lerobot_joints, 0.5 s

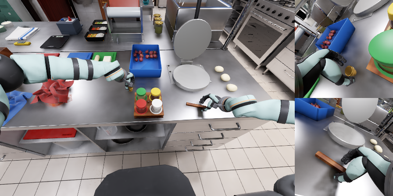R joints 42 95 -66 127 38 -42 117, 432 -332 876, 10 33 -94, 95 -30 0, 40, tips 13 13 105, 18 65 106, 4 66 105. L joints 96 39 -100 86 -130 46 -130, 587 39 897, 0 0 -100, -91 42 0, 46, tips 13 -10 104, 18 -69 106, 3 -68 105. Torso joints 250. Base. Head -6 46. Camera 134 -9 1368, 60 -7 -79, -10 -100 1
{"right_j1.pos": 41.9, "right_j2.pos": 95.0, "right_j3.pos": -66.0, "right_j4.pos": 126.8, "right_j5.pos": 38.2, "right_j6.pos": -42.0, "right_j7.pos": 116.6, "right_grip.pos": 49, "right_thumb_x.pos": 12.7, "right_thumb_y.pos": 13.2, "right_thumb_z.pos": 104.7, "right_index_x.pos": 17.5, "right_index_y.pos": 65.3, "right_index_z.pos": 105.6, "right_middle_x.pos": 3.5, "right_middle_y.pos": 65.8, "right_middle_z.pos": 105.2, "left_j1.pos": 95.8, "left_j2.pos": 39.5, "left_j3.pos": -100.4, "left_j4.pos": 86.0, "left_j5.pos": -130.1, "left_j6.pos": 45.5, "left_j7.pos": -130.2, "left_grip.pos": 57, "left_thumb_x.pos": 12.7, "left_thumb_y.pos": -10.1, "left_thumb_z.pos": 104.4, "left_index_x.pos": 18.2, "left_index_y.pos": -68.8, "left_index_z.pos": 105.7, "left_middle_x.pos": 3.3, "left_middle_y.pos": -68.4, "left_middle_z.pos": 105.5, "t1.pos": 249.6, "forward.pos": 0.0, "left.pos": 0.0, "turn_left.pos": 0.0, "pan.pos": -5.6, "tilt.pos": 45.7}

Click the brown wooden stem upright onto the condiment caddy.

{"right_j1.pos": 41.7, "right_j2.pos": 94.6, "right_j3.pos": -66.0, "right_j4.pos": 126.4, "right_j5.pos": 38.0, "right_j6.pos": -42.0, "right_j7.pos": 116.7, "right_grip.pos": 50, "right_thumb_x.pos": 12.8, "right_thumb_y.pos": 12.8, "right_thumb_z.pos": 104.7, "right_index_x.pos": 17.5, "right_index_y.pos": 65.6, "right_index_z.pos": 105.7, "right_middle_x.pos": 3.5, "right_middle_y.pos": 66.5, "right_middle_z.pos": 105.3, "left_j1.pos": 94.5, "left_j2.pos": 38.7, "left_j3.pos": -100.6, "left_j4.pos": 85.1, "left_j5.pos": -131.6, "left_j6.pos": 44.8, "left_j7.pos": -129.2, "left_grip.pos": 57, "left_thumb_x.pos": 12.8, "left_thumb_y.pos": -9.5, "left_thumb_z.pos": 104.4, "left_index_x.pos": 18.3, "left_index_y.pos": -68.9, "left_index_z.pos": 105.7, "left_middle_x.pos": 3.2, "left_middle_y.pos": -68.6, "left_middle_z.pos": 105.5, "t1.pos": 249.6, "forward.pos": 0.0, "left.pos": -0.1, "turn_left.pos": 0.0, "pan.pos": -5.6, "tilt.pos": 45.7}
